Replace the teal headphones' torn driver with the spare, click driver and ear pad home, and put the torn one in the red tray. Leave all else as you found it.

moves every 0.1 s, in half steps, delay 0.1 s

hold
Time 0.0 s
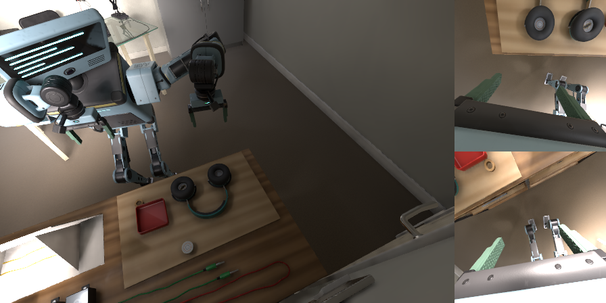C552 R371639376501600500402501482110e297597356 L477641393500600499402500482110e480602469

Re503512494
Re509526489
Re514536486
hold
hold
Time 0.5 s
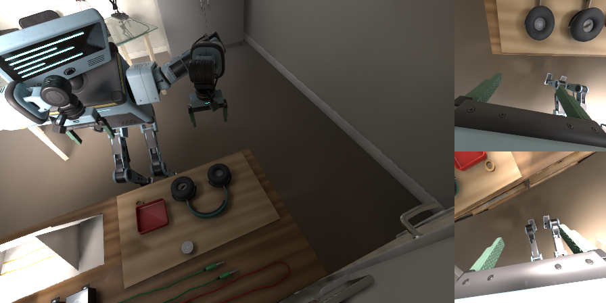C552 R371640376501600500402501481110e298602354 L477641393500600499402500482110e480602469

hold
hold
B500502500
B501504501
B502506501
B502509501
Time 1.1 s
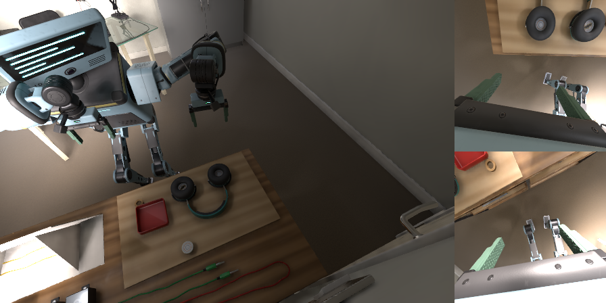C552 R373639376501600500402501481110e300603354 L478641393500600499402500482110e480602469

B502512502
B503514502
B504516502
B504518503
B504520503
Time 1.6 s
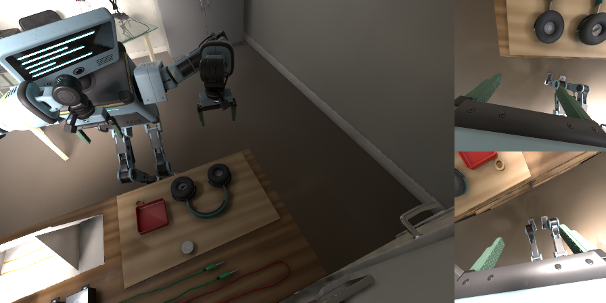C552 R381640376501600500402501481110e307603353 L486641394500600499402500481110e487602470

B504522503
B505524504
B506526504
B506528504
B506530504
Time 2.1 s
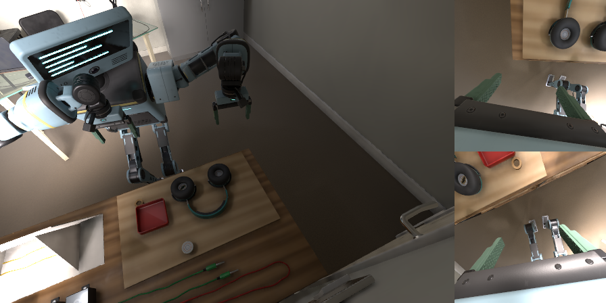C552 R395640376501600500402501479110e322603353 L501641396500600499402500479110e500602472

B507531505
B507533505
B507534505
B508535505
B508536505
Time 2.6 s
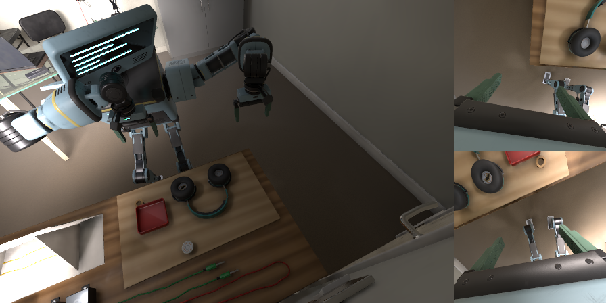C552 R416640377501600500403501477110e342603352 L521641399500600499403500478110e518602474

B508537506
B508538506
B508539506
B508539506
B508539506
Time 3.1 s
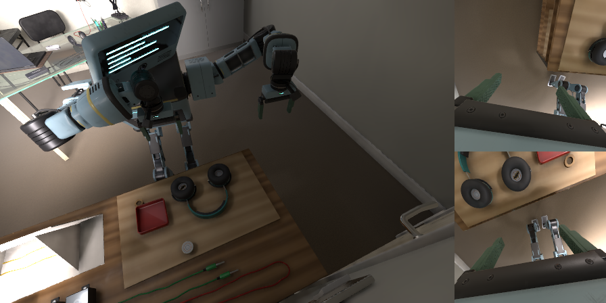C552 R439640378501600500403501475110e365603352 L544641402500600499403500475110e539602478

B508539505
B508539505
B509539506
B509539506
B508539506
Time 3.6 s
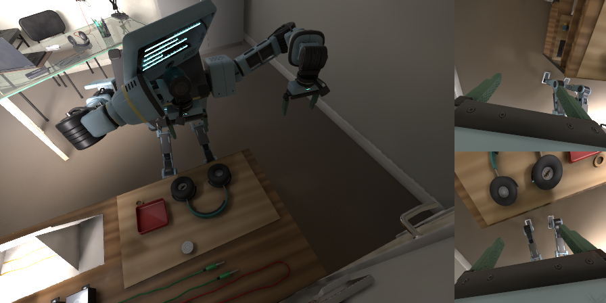C552 R463640380501600500404501473110e390603352 L567641407500600499404500473110e561602482

B508538506
B508537506
B507536505
B507535505
B507534505
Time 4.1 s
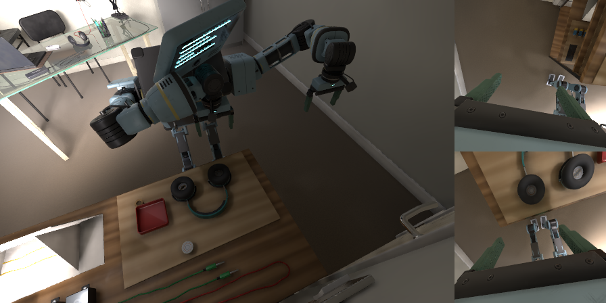C552 R486640383501600500404501471110e414603353 L589641411500600499404500471110e582602487

B507533505
B507531505
B507530504
B506528504
B505526504
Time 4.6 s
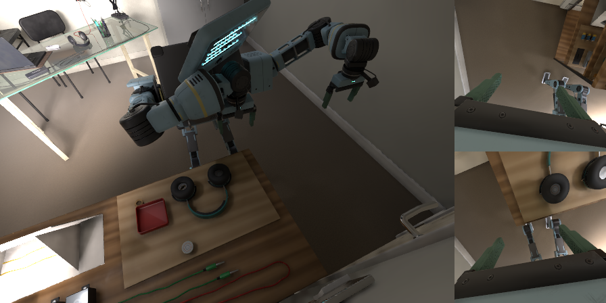C552 R505640385501600500405501469110e434603354 L608641416500600499405500470110e600602491

B505524504
B505523503
B505521503
B504518503
B503516502
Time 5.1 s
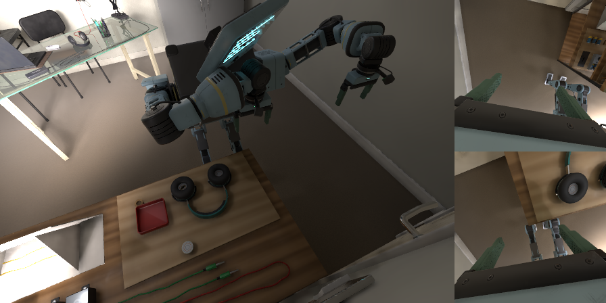C552 R520640387501600500405501468110e449603355 L622641419500600499405500468110e613602494

B503513502
B502511502
B502509502
B502507501
B501504500
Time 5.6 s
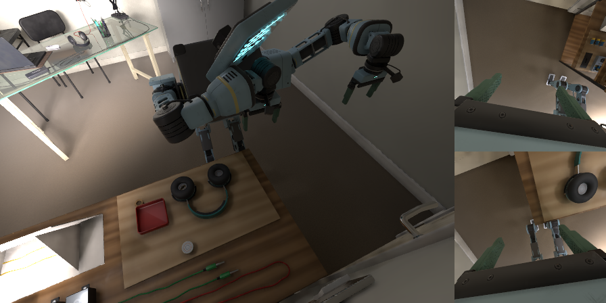C552 R527640388501600500405501467110e458603356 L629641421500600499405500468110e620602496

hold
hold
R468508483 L498500501500500500460
R440518467500498500500 L500500500500500500460
R420522456 L499500498500500500460
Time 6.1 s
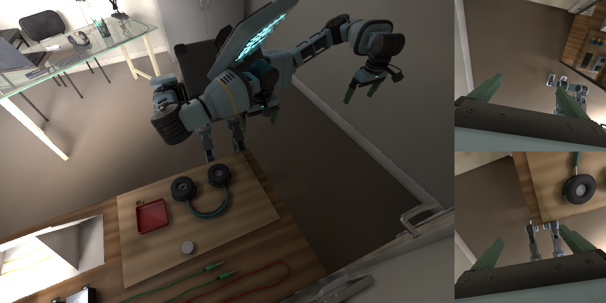C552 R523641386501600500406501467110e456603355 L630641421500600499405500468100e621602496

R413524454 L499500498500500500460
R410524453501498502500e399522478 L500500500500500500460
R410526453e392502493 L500500500500500500460
R410526453e390506500 L500500500500500500460
R409524451498498501500e396524502 L500500500500500500465
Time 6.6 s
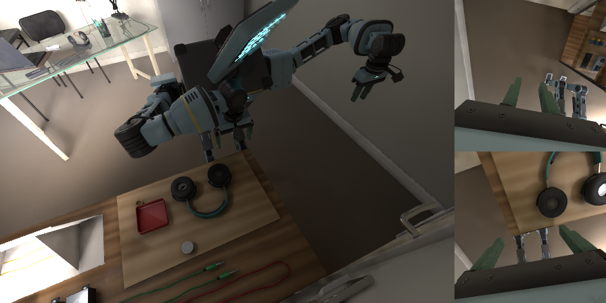C552 R499648373501600500406501466110e430609348 L629641421500600499405500468028e621602496

R411524450e400532507
R412524452501498502500e404534514
R410524453501498502500e405536521
R410524453e408534529
R413528454500498500500e412532535
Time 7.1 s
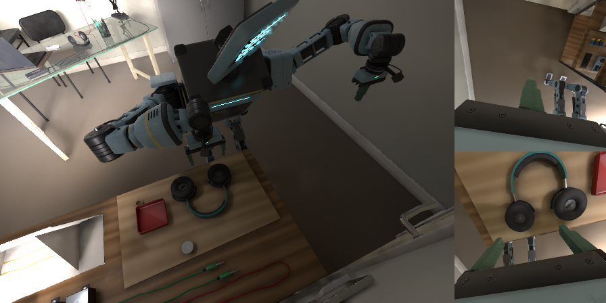C552 R474655359501600500407501464110e401617351 L629641421500600499405500468000e621602496

R413534454
R417544456500498503500
R425550460500498503500
R446558472500498500500
R467558484500498500500
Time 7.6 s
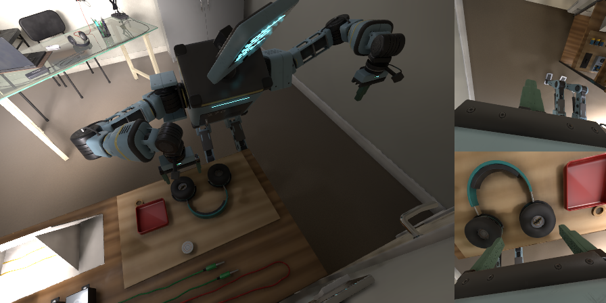C552 R451666347500600500407500462110e379628362 L629641421500600499405500468000e621602496

R485536493
R498512497
hold
hold
hold
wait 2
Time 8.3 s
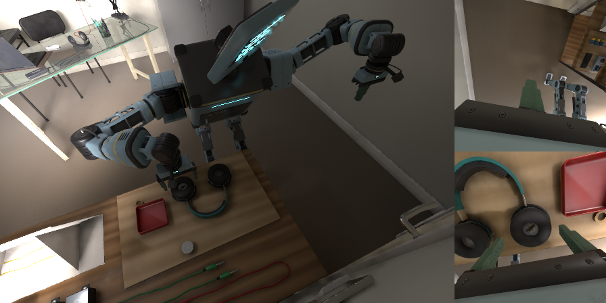C552 R448673345500600500408500461110e375632365 L629641421500600499405500468000e621602496

L500502500
L500506497498498501500
L501512494496494505500
L501518492493492507500
L502522489491492509500e514534502
L500526486491492511500e516540498
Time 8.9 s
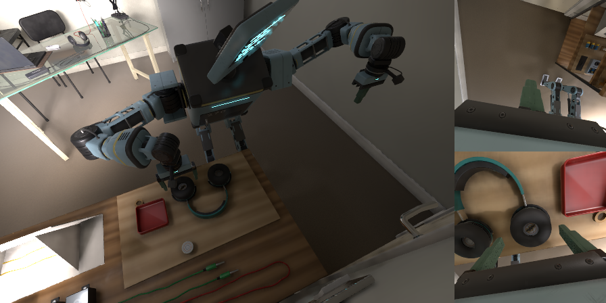C552 R448673345500600500408500461110e375632365 L630644419496600495407495463000e622605497

L499532481492490513500e517544496
L495536476490488514500e517550493
L491538470488488518500e517556493
L487542465489488520500e518562487
L483544458489486520500e518566480
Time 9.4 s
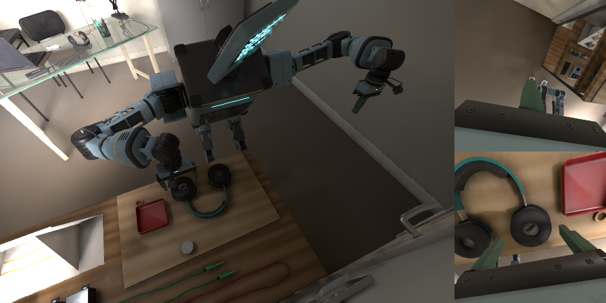C552 R448673345500600500408500461110e375632365 L628653413483597485413478455000e627618496

L476544448489486522500e516568474
L467542443489488522500e513570466
L458542437490490524500e512570462
L450538430491492526500e509570450
L440532422492492527500e505570438
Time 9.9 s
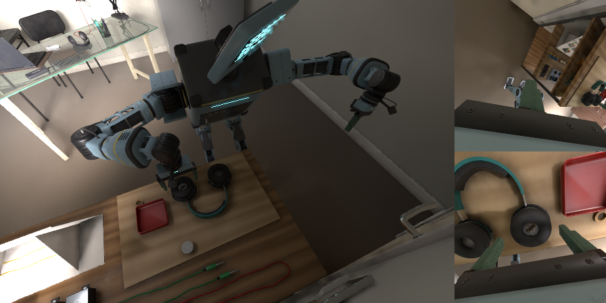C552 R448673345500600500408500461110e375632365 L619665397464589473426455449000e631637487

L428530419492494527500e500566434
L418522416494496526500e495562427
L406514415496498525500e491554418
L396506415496500525500e485550413
L387500416497502524500e479544407
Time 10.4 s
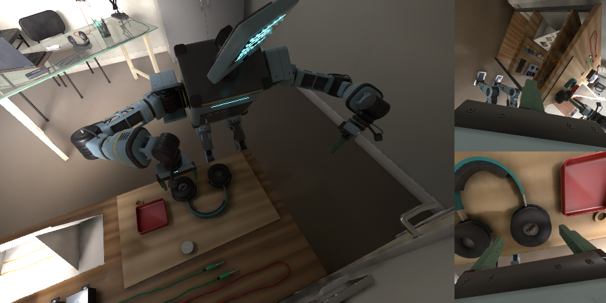C552 R448673345500600500408500461110e375632365 L596671374444576467443436450000e630655467

L379496422499504520500e472538405
L370492428500508517500e467526401
L365488434500510514500e462518402
L363480445503510508500e457506401
L364474457504510502500e452490401
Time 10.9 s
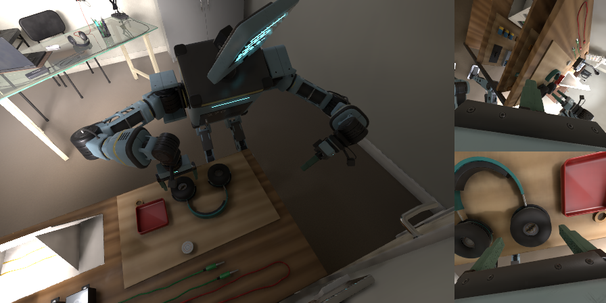C552 R448673345500600500408500461110e375632365 L561669354430565472451427453000e622664440

L364472467505510497500e449478404
L366474477504510492500e443472406
L370474486503510490500e442464414
L375476493501510487500e441458424
L382480500500508486500e439454431
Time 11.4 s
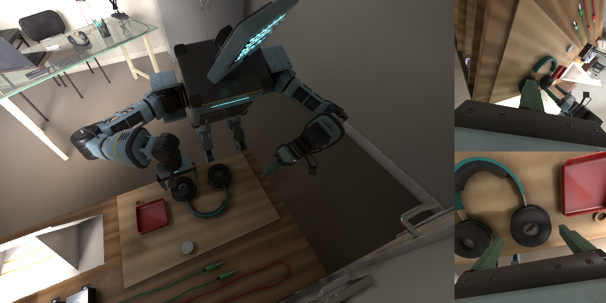C552 R448673345500600500408500461110e375631365 L523661348431570482442432455000e607658413

L390484507498508487500e440454439
L399490513497506485500e441454448
L410492515496506483500e442454456
L419494518496506483500e445454463
L429500518495504486500e450458471
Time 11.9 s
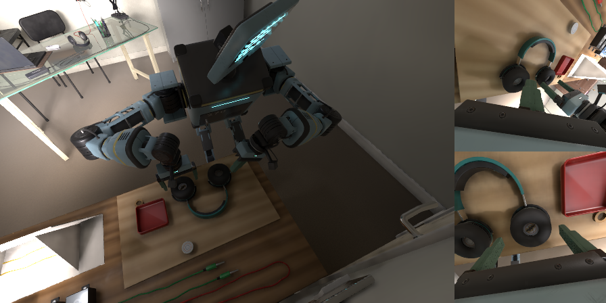C552 R448673345500600500408500461110e375632365 L495658350441580485429441461000e590645397

L437502518495502486500e451462476
R500500500 L447502515494502487500e457468481
L456504514495502489500e460472484
L465504513497502492500e468476489
L473504510497500492500e478480493
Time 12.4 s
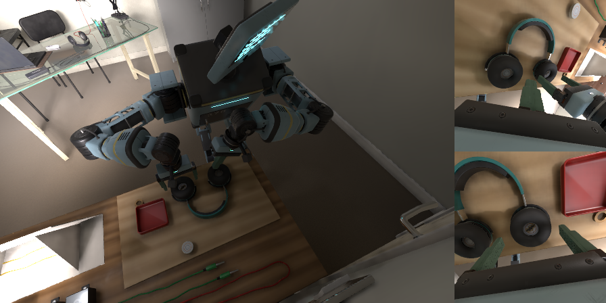C552 R448673345500600500408500461110e375632365 L479659355451585482422448465000e577635390

L482504505497500495500e485486496
L489502505
L495500503
hold
hold
R499512498500502500500 L497524500499502498500
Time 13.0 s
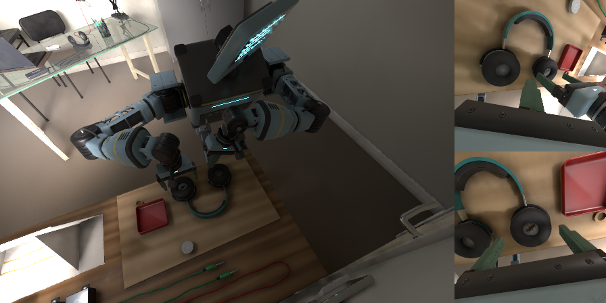C552 R448673345500600500408500461110e375631365 L476660357453586481420450466000e573631389

R499526496 L494548502
R499534496500502500500 L491562501500502500500
R499534498500502500500 L491562501500504500500
R500528500 L494550502
R501520502500502500460e498500501 L498534501
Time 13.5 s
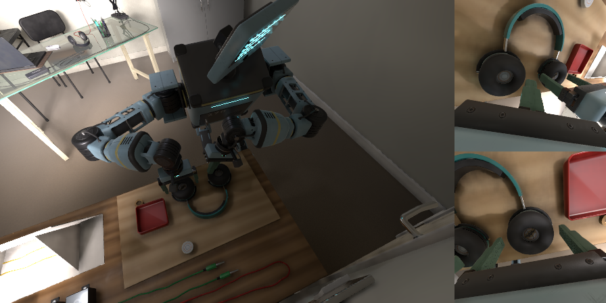C552 R448679345500600500407500463110e374634366 L474672357454587482419450468000e572639389

R500510500500502500460 L500522500
R500502500500500500460 L502516499
R500502500500500500460 L500514500
R500502500500500500490 L500522500
R500502500500500500490 L500526500
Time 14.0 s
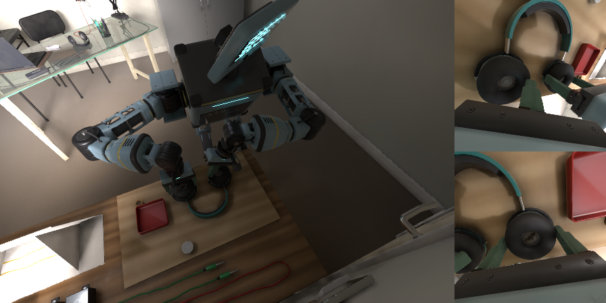C552 R448682345500600500407500464093e374634366 L474676357453586481420449469000e573642389

R500502500500500500490 L502532499
hold
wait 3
R500500500500500497500
R500496497502500496500
R500494497504500495500
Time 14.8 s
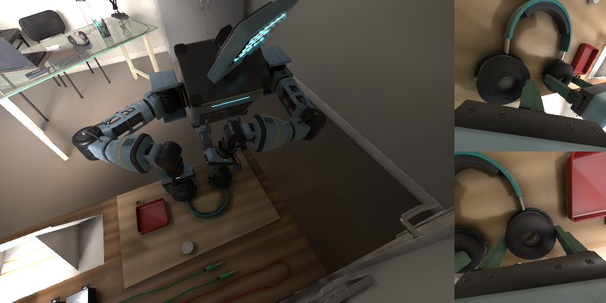C552 R448682345500600500407500464093e374634366 L474676357452585481420448469000e573643389

R500488497503500493500
R500482497
R500484497
hold
R499498498
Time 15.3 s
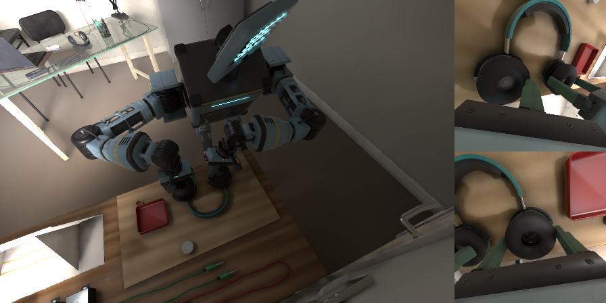C552 R448679345503600501407503464093e373633367 L474676357452585481420448469000e573643389

hold
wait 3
R499502496
R501502494
hold
hold
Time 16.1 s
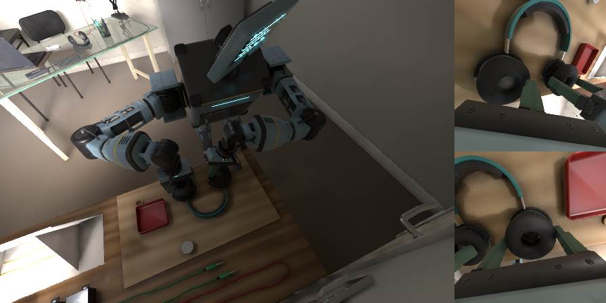C552 R448678344503600501407503464093e373633367 L474676357452585481420448469000e573643389

hold
R490488473500502500500
R481476445500504500500
R473480424501508502500
R468492410500508503500
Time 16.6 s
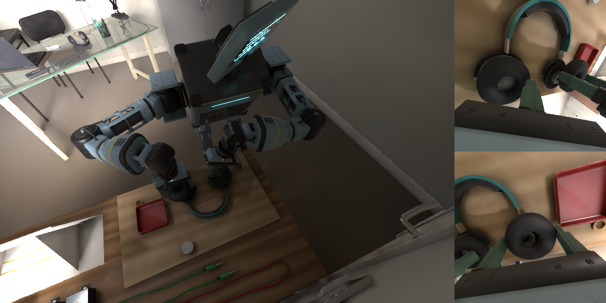C552 R446675337503600501406503466093e374633366 L474676357452585481420448469000e573643389

R468500403498508501500
R467502401498510501500e517492486
R464502401500510503500
R464502401500508503500
R465506402498508501500
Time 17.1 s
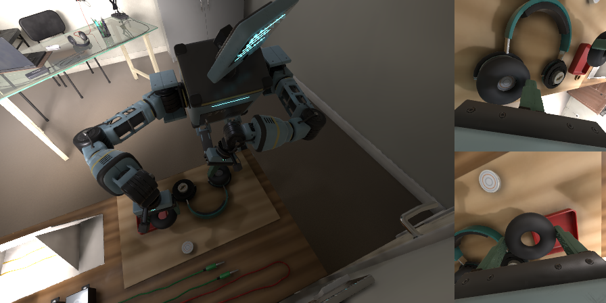C552 R436674311502600501403502474093e378632362 L474676357452585481420448469000e573643389

R466514404497510502500
R470534413498510504500
R476552429500508503500
R486558459
R495554486
